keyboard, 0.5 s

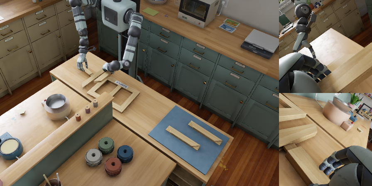R -345 1280 1422, 25 94 -23, -45 -10 -89, 29, tips 14 18 105, 18 59 105, 3 60 105, -11 59 102. L -143 1211 1333, 12 95 29, 80 8 -59, 34, tips 13 -13 104, 18 -60 105, 3 -60 105, -10 -60 102. Base. Camera 1303, 4 73 68, 100 -6 0

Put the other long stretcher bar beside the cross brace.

R> a3 r1 w4 q4 x15 L> x16 thumb 2 -10 -2 index 0 6 -2 middle 0 2 0 ring 1 2 -1
